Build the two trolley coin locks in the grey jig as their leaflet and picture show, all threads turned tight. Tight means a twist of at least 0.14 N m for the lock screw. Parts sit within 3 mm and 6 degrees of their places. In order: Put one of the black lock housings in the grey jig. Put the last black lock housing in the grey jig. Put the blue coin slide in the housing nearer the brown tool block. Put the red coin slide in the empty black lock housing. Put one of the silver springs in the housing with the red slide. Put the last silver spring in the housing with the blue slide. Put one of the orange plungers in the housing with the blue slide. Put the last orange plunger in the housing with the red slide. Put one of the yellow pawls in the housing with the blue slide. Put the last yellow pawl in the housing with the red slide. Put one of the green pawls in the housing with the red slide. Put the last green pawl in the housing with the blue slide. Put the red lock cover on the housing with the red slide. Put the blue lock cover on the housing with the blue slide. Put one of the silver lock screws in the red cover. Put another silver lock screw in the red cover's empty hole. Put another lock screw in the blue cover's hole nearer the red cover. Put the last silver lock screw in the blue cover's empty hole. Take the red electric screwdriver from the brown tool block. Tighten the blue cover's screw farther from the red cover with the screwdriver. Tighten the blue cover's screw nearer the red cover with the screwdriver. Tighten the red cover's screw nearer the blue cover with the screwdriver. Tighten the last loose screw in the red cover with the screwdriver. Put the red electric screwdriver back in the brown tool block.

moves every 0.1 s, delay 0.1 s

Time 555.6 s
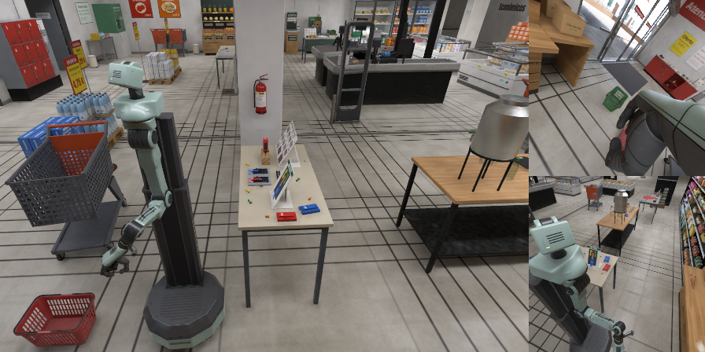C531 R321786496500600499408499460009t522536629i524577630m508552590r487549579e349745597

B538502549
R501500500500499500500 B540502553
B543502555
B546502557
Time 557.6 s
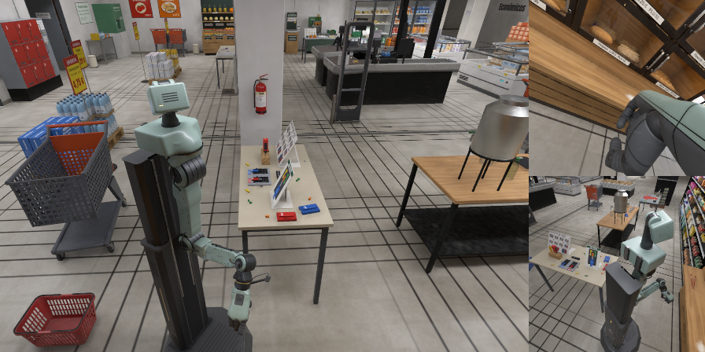C531 R484786436500600500484500401009t522536629i524577630m508552590r487549579e415745516

B544503556
B542503553
B539502549
B536502545
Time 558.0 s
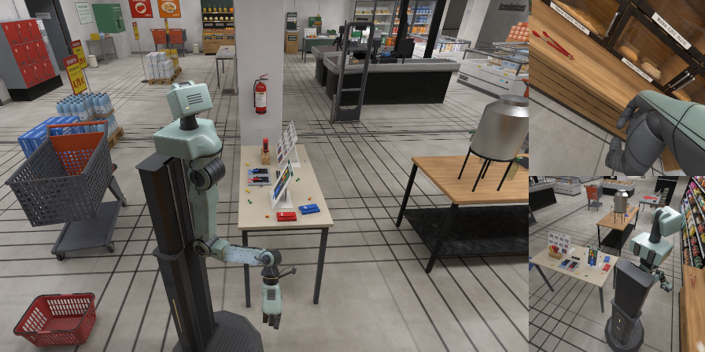C531 R514786443500600500501500400009t522536629i524577630m508552590r487549579e432745510

B534502543
R499499500 B531502538
B527502533
B524501529
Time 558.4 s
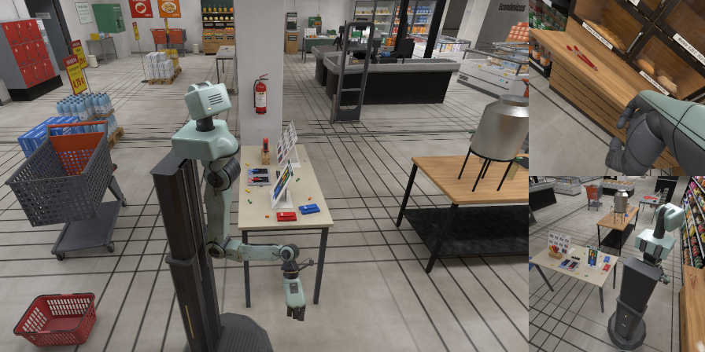C531 R533786451500600500512500401009t522536629i524577630m508552590r487549579e443745508

B521501524
B517501520
B513501516
R499500499 B510501512
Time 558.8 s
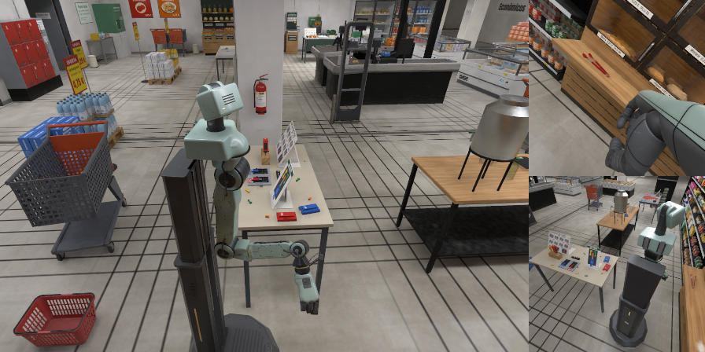C531 R546786457500600500519499402009t522536629i524577630m508552590r487549579e453745507

B506501508
hold
B500501496
B500501486
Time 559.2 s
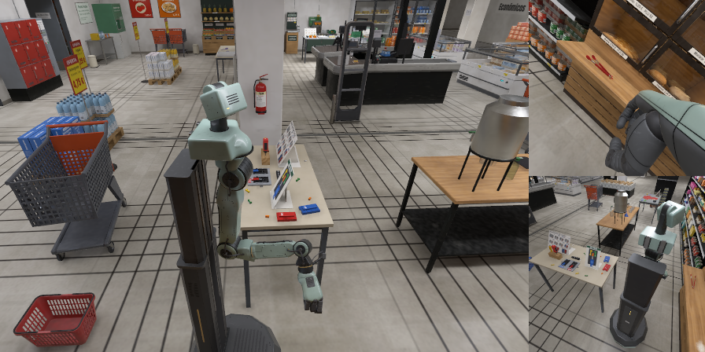C531 R549786458500600500521500402009t522536629i524577630m508552590r487549579e456745507

B500501473
R500500499501501500500 B500501462
B500501453
R499500499500500500500 B500501447
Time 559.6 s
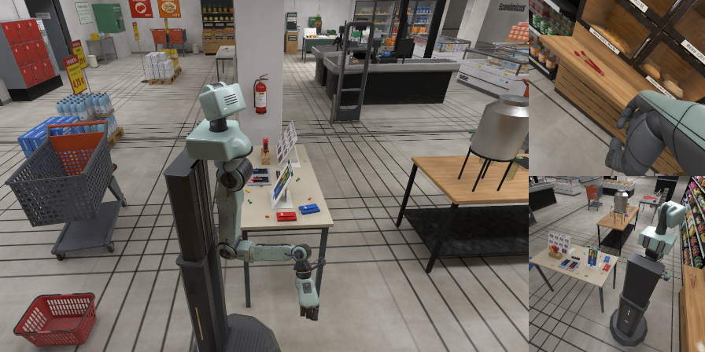C531 R542786447500600500508500400009t522536629i524577630m508552590r487549579e456745506

R499500500 B500501442
B500501440
B500501441
B501501445
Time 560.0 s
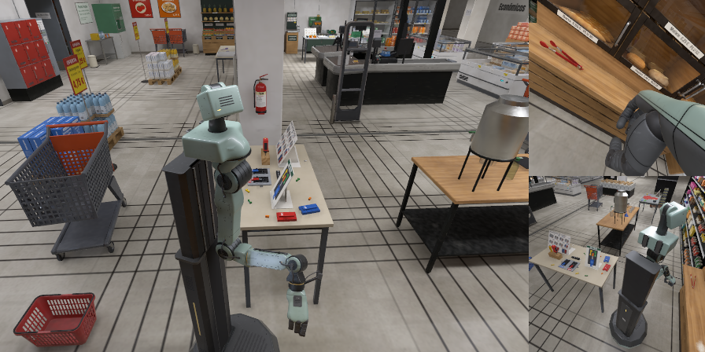C531 R529786431500600500490500400009t522536629i524577630m508552590r487549579e455745505

B501501450
B501501457
B501501467
B501501478
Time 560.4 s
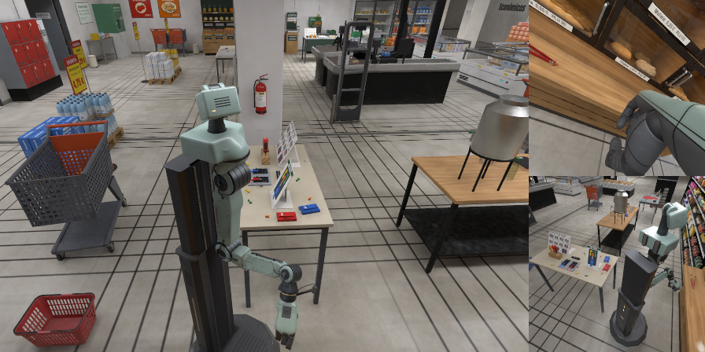C531 R520786421500600500478500402009t522536629i524577630m508552590r487549579e455745504

B501501490
R501500501 B504501501
B511501510
B521501514
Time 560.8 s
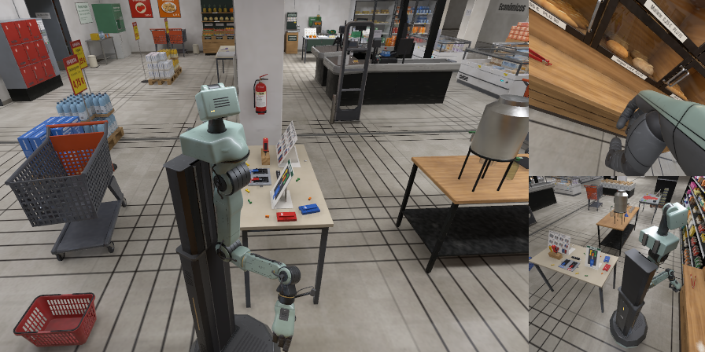C531 R521785420501600500478500402009t522536629i524577630m508552590r487549579e457745503

B530501516
B538501518
B545501523
R501500500 B550501528
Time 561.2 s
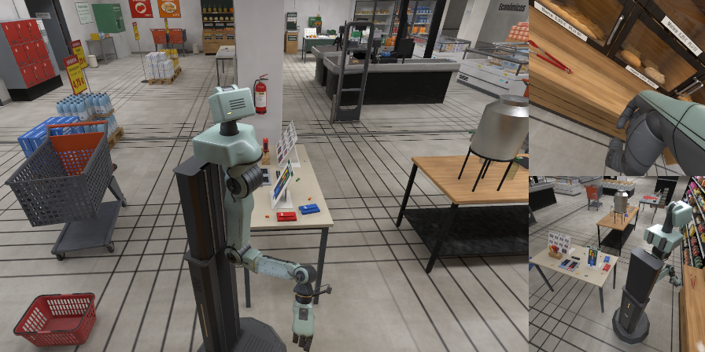C531 R544786420501600500487500401009t522536629i524577630m508552590r487549579e472745496

B555501533
B558501536
B559501538
B559500540
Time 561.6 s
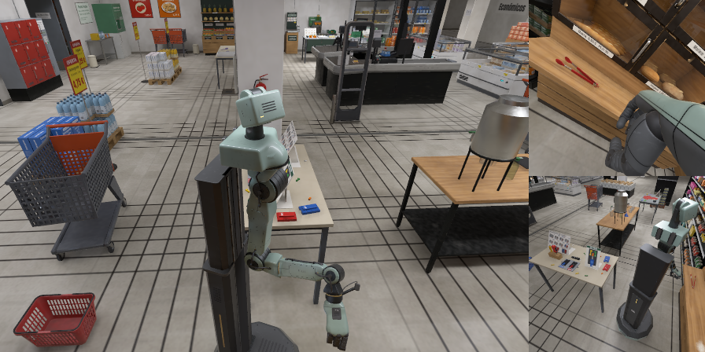C531 R573786422500600500499500400009t522536629i524577630m508552590r487549579e489745490

R500500501 B557500540
B554500541
B549500538
B543500534
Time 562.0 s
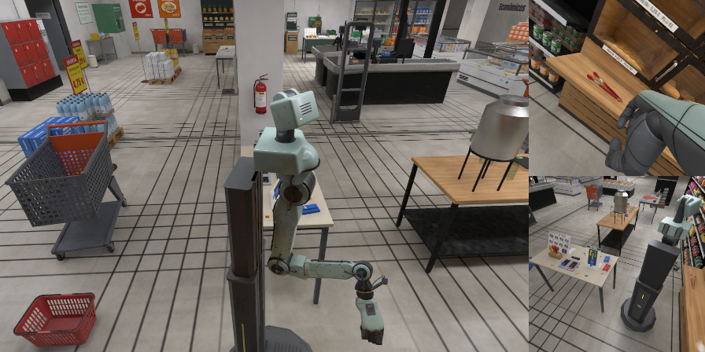C531 R608786428500600500513500401009t522536629i524577630m508552590r487549579e519745484

B536500530
B529499524
B520499516
R498499499 B510499511
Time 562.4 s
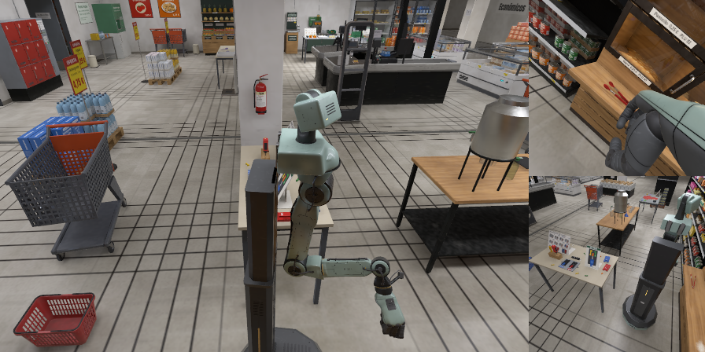C531 R624786433500600500519500402009t522536629i524577630m508552590r487549579e530745482

hold
hold
hold
hold
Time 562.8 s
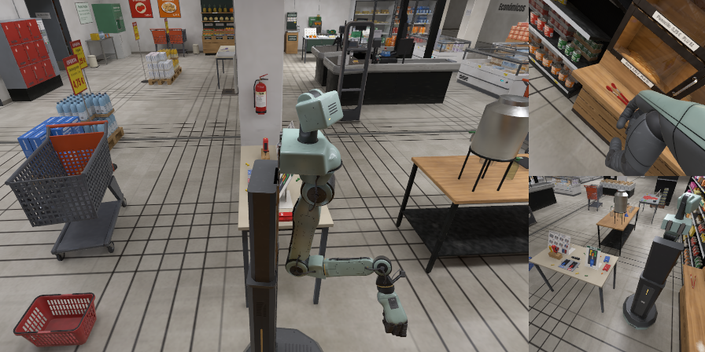C531 R625785434500600500520500402009t522536629i524577630m508552590r487549579e533745482

hold
hold
hold
hold
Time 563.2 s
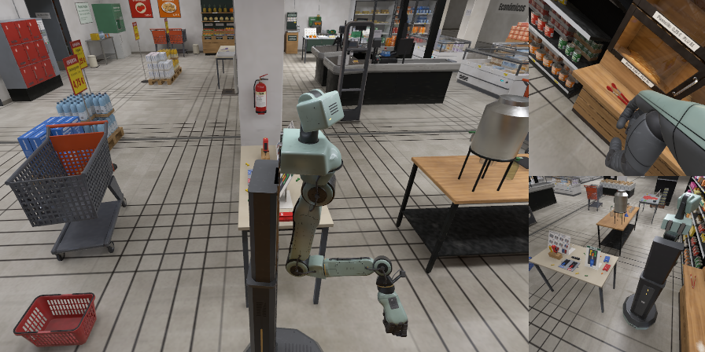C531 R626786434500600500520500402009t522536629i524577630m508552590r487549579e533745482

B501500501
B503500502
B505500505
B508500509
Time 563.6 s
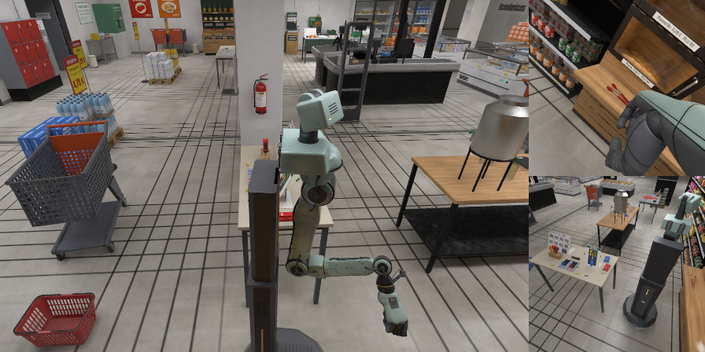C531 R627786434500600500521500402009t522536629i524577630m508552590r487549579e534745482

B511500512
B514500515
B517500518
B520500520
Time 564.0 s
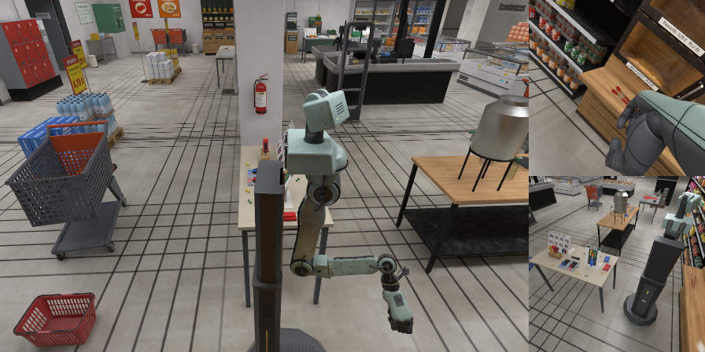C531 R635786438501600500525500403009t522536629i524577630m508552590r487549579e540745482

B523501523
B525501526
R501500501 B527501527
B530501529
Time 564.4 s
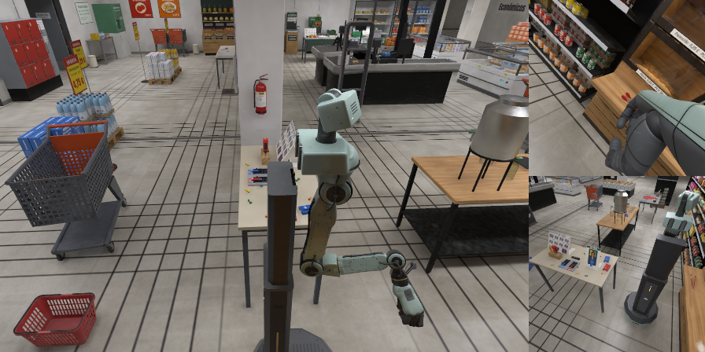C531 R647786444500600500531500405009t522536629i524577630m508552590r487549579e548745483

B533501532
B536501535
B538502537
B540502540
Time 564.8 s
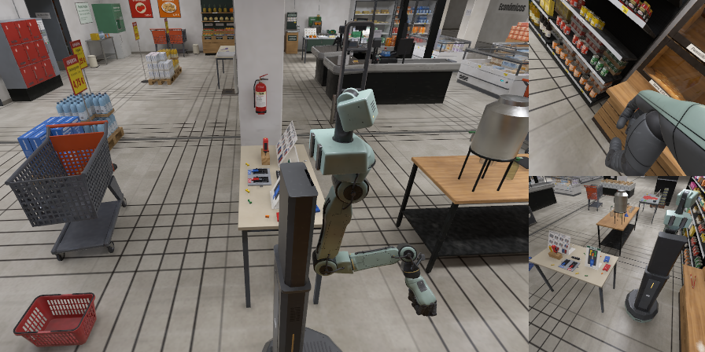C531 R665786456500600500540500408009t522536629i524577630m508552590r487549579e562745484

B543502540
B545502541
B547502544
B549502547
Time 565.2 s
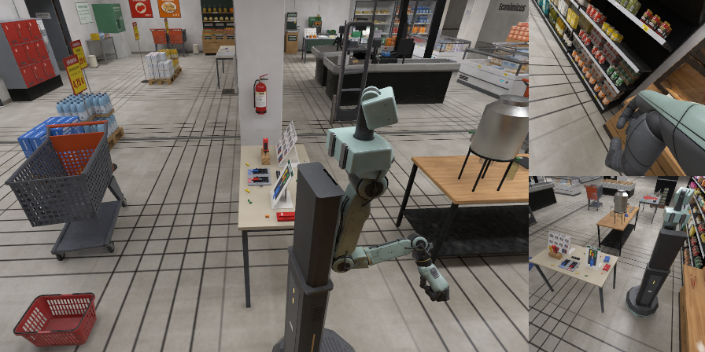C531 R689786477500600500553500415009t522536629i524577630m508552590r487549579e585745490

B551503549
B552503550
B554503550
B556503552
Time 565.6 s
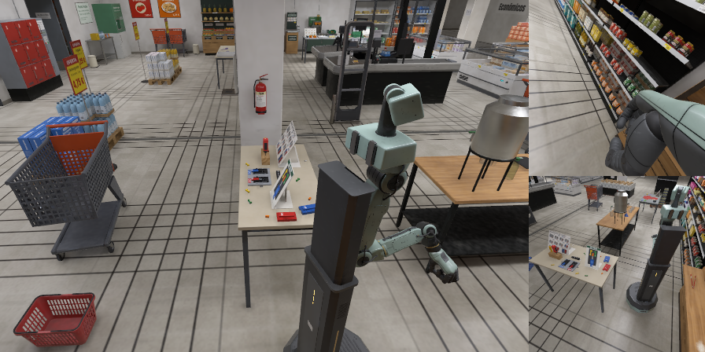C531 R708786498500600500564500423009t522536629i524577630m508552590r487549579e601745496

B558503554
B560503556
B560504557
B561504559
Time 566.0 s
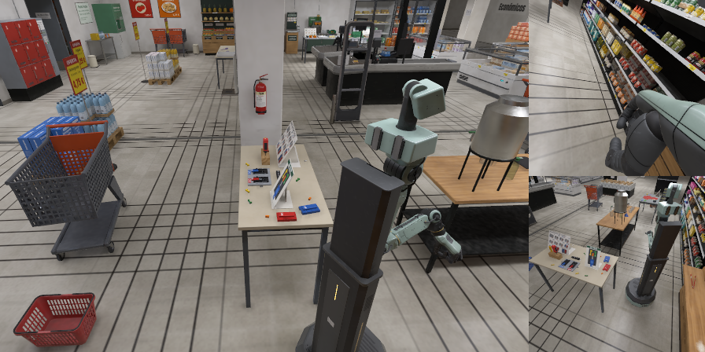C531 R729786530500600500577500436009t522536629i524577630m508552590r487549579e623745508

B563504558
B564504559
B564504560
B565504561
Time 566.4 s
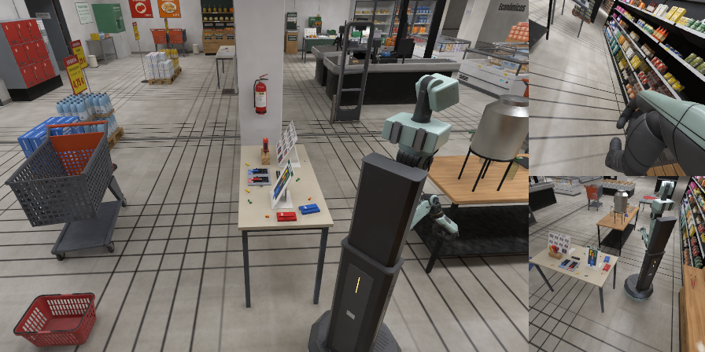C531 R744786567500600500587500451009t522536629i524577630m508552590r487549579e644745526

B567504562
R499500501 B567504563
B567505564
B567505564
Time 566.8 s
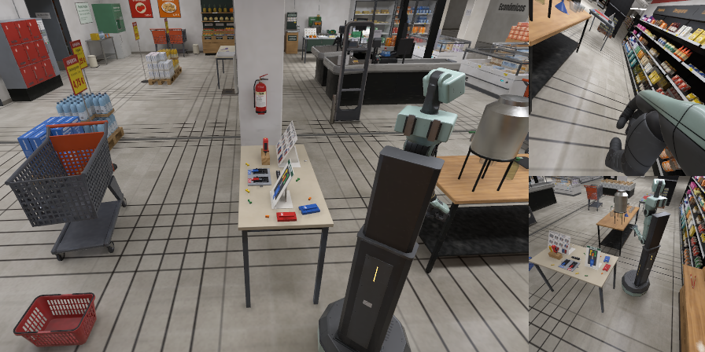C531 R752786609500600500595500469009t522536629i524577630m508552590r487549579e662745549

B567504562
B568504562
B568505565
B567505564
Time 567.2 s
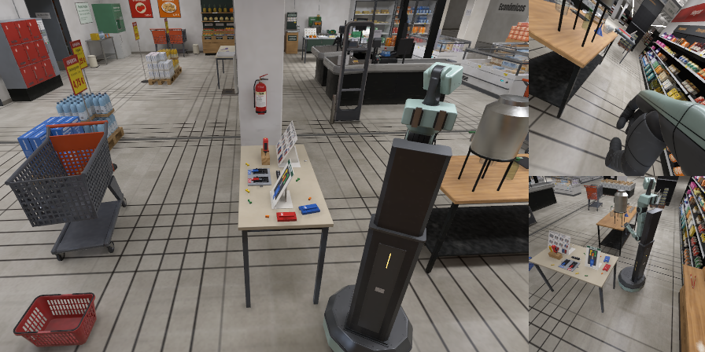C531 R752786652500600500599500489009t522536629i524577630m508552590r487549579e676745575

B567505562
B567505561
B566504561
B565504559
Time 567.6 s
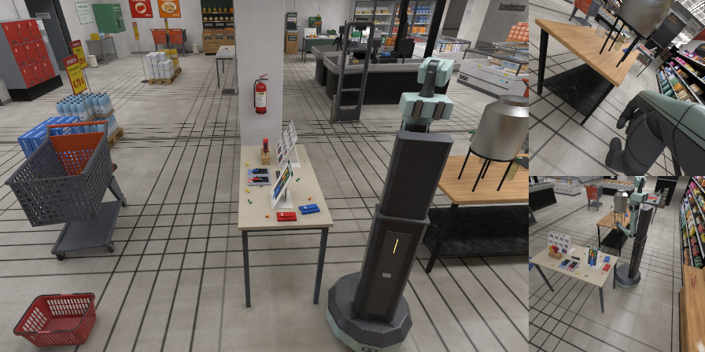C531 R743786695500600500600500510009t522536629i524577630m508552590r487549579e684745604

B565504560
B564504558
B562504557
B561504556
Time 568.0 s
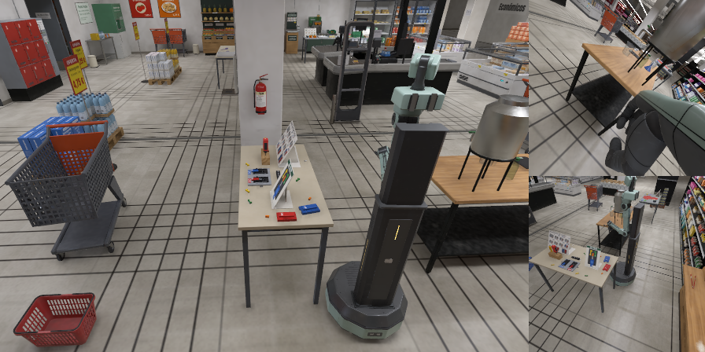C531 R727786733500600500596500529009t522536629i524577630m508552590r487549579e687745633

B560504554
B559503552
B558503550
B556503550
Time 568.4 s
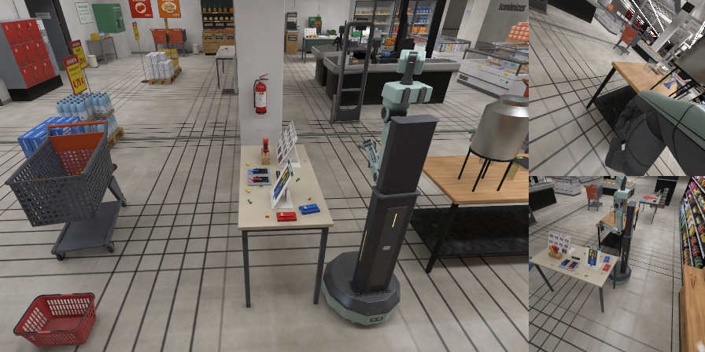C531 R705786765500600500589500545009t522536629i524577630m508552590r487549579e684745659

B554503549
B552502547
B550502544
B549502543
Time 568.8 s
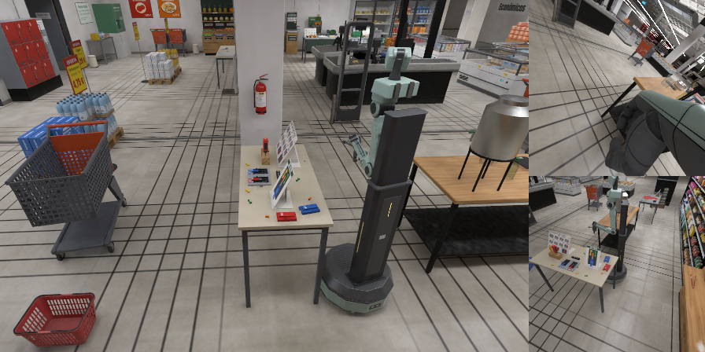C531 R681786790500600500581500559009t522536629i524577630m508552590r487549579e677745683

B547502542
R500500500 B545502540
B543501538
B540501535
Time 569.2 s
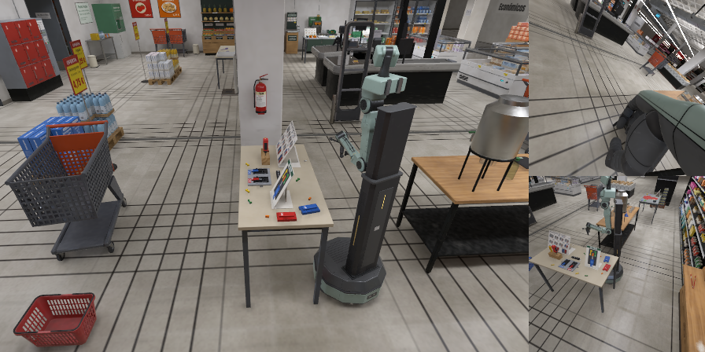C531 R658786808500600500572500570009t522536629i524577630m508552590r487549579e668745702

B538501535
B535501532
B533501530
B531501527
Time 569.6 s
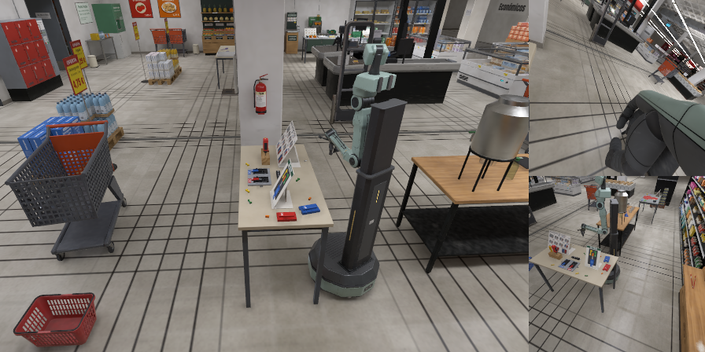C531 R637786820500600500564500577009t522536629i524577630m508552590r487549579e659745716

B528500525
B525500522
B523500521
B520500520
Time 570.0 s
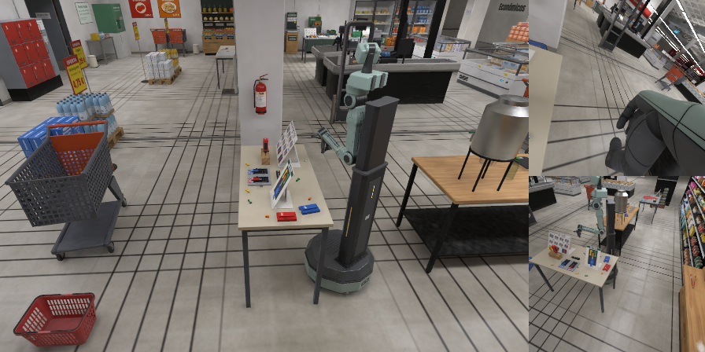C531 R622786828500600500558500582009t522536629i524577630m508552590r487549579e651745726

R501500500 B517500518
B515500515
B512500512
B509500510
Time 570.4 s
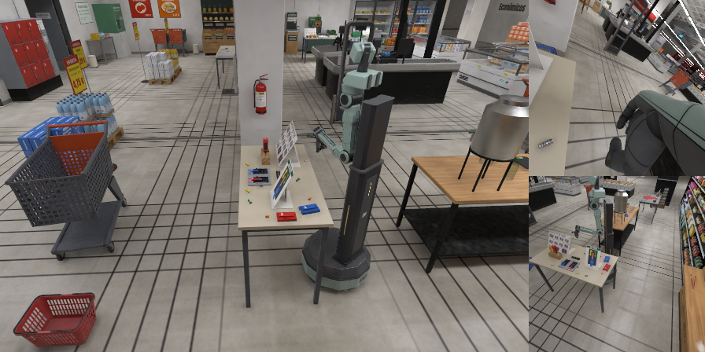C531 R612786832500600500554500584009t522536629i524577630m508552590r487549579e646745732

B506500508
hold
B501500505
B500500513
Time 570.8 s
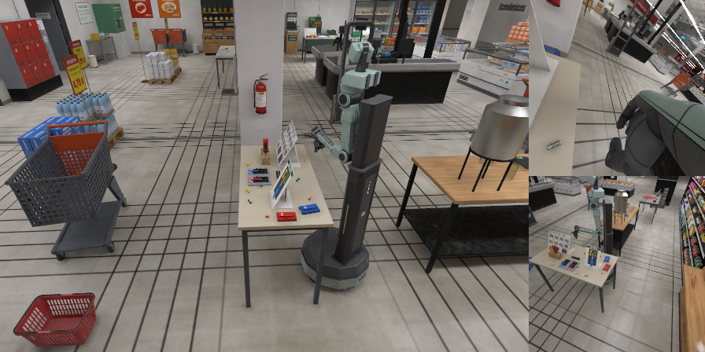C531 R609786833500600500552500585009t522536629i524577630m508552590r487549579e644745734

B500500526
B500500538
B500500547
R499500499 B500500553
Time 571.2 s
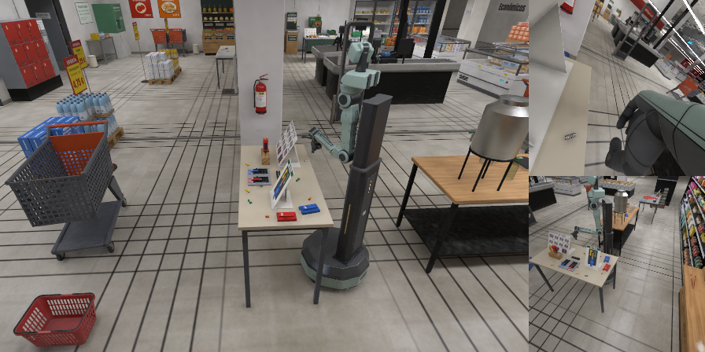C531 R600786829500600500545500590009t522536629i524577630m508552590r487549579e643745733

B500500556
B500500556
B500500552
B500500544
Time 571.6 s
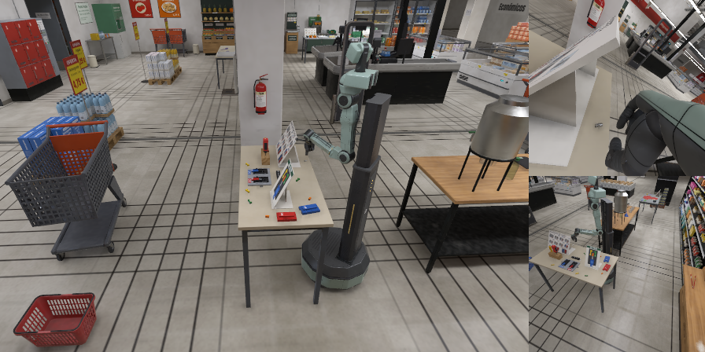C531 R582786818500600500527500596009t522536629i524577630m508552590r487549579e643745732

B499500533
B499500521
R501499501
hold
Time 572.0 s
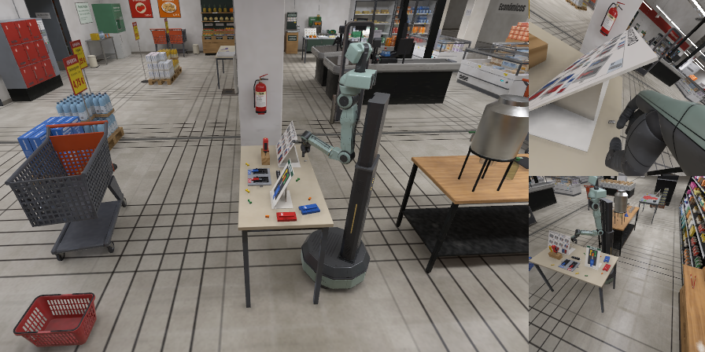C531 R577786813500600500520500598009t522536629i524577630m508552590r487549579e643745732

hold
hold
hold
R500499500t500499500i499501501
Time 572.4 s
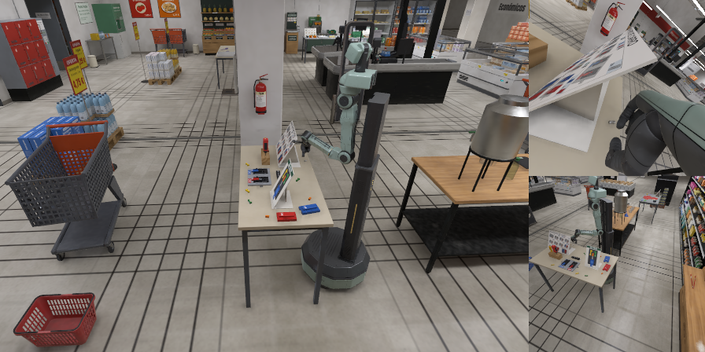C531 R577786813500600500520500598009t522536629i524577630m508552590r487549579e643745731

R501494501500498500500t500498500
R502489504500496500500i500501500
R505486510500494500500
R509486517500492500500
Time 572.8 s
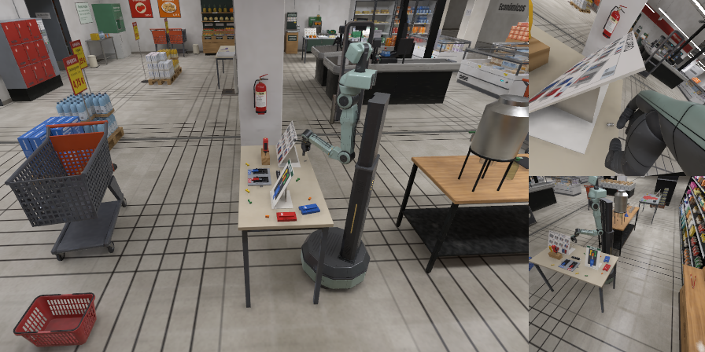C531 R577782814500600500516500599011t522535629i523578631m508552590r487549579e643745731

R514489526500489500500
R517494533500487500500
R518504536501486500500
R518515535501486500500
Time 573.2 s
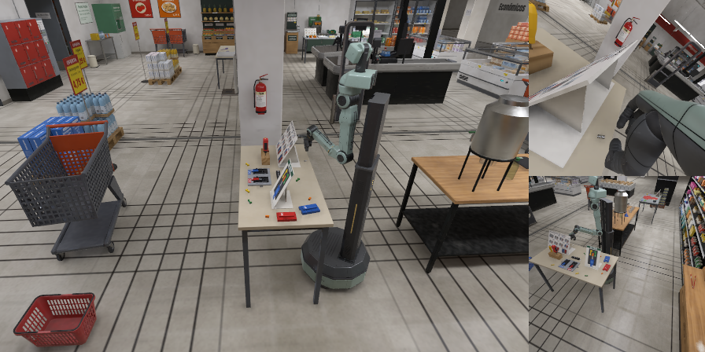C531 R585779829500600499495501600011t522535629i523578630m508552590r487549579e638745731

R514525527501487500500
R510531519501488500500
R506532511501489500500
R503531506501490500500
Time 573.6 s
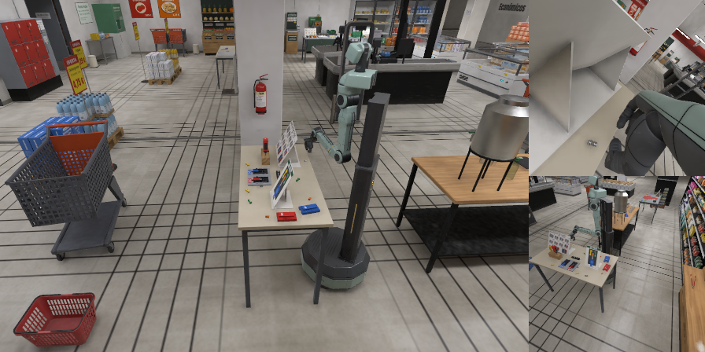C531 R590792838500600499476501597011t522535629i523578630m508552590r487549579e635745732

R501528503501491500500
R501524501501493500500
R500519500501495500500
R500515500501496500500
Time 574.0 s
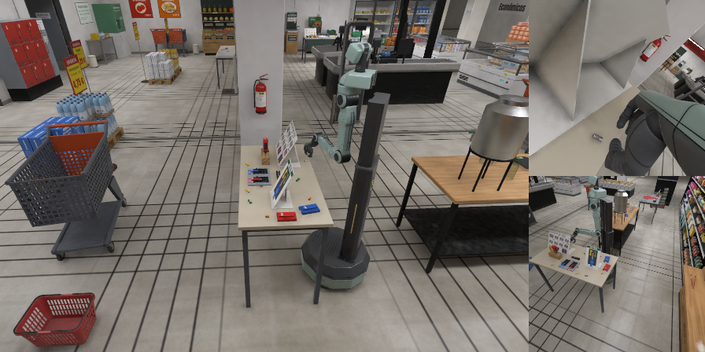C531 R590802839500600500466500594011t522535629i523578630m508552590r487549579e635745732

R500511500
R500508499
hold
R500501500
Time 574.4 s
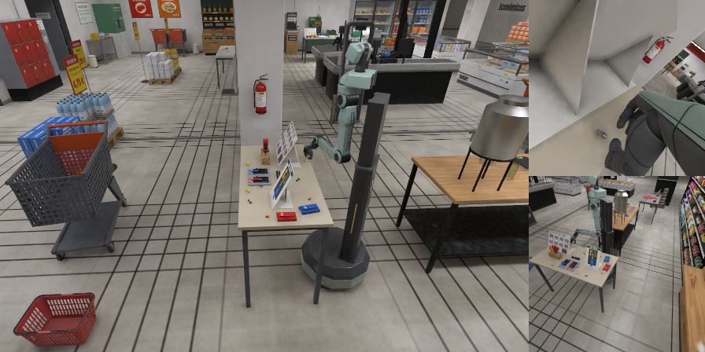C531 R590806839500600500464500593011t522535629i523578630m508552590r487549579e635745732

hold
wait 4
R495500498
R491501496
R490507495499501500500
